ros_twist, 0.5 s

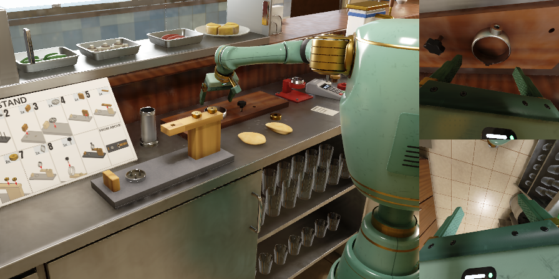R 335 -340 1183, 0 0 -100, 22 98 0, 110. L 354 606 992, 38 25 -89, -52 85 2, 104. Base. Camera -1147 356 1557, 89 16 -43, 18 -98 1

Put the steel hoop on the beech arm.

right_twist: {linear: {x: 0.000, y: 0.000, z: 0.000}, angular: {x: 0.00, y: 0.00, z: 0.00}}
right_gripper: {position: 0.110}
left_twist: {linear: {x: 0.002, y: 0.001, z: -0.020}, angular: {x: -0.03, y: -0.02, z: 0.05}}
left_gripper: {position: 0.104}
cmd_vel: {linear: {x: 0.000, y: 0.000}, angular: {z: 0.000}}
